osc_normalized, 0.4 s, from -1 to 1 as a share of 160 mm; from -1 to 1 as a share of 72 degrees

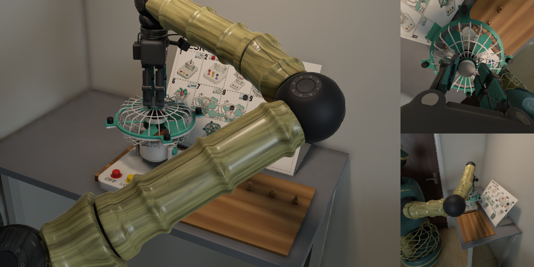R 638 -224 1034, -1 0 -100, -97 -25 1, 43. Camera -397 -619 1543, 84 22 -49, 28 -96 4

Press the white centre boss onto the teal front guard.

[0.046, -0.129, 0.356, 0.000, -0.004, 0.000, -0.56]
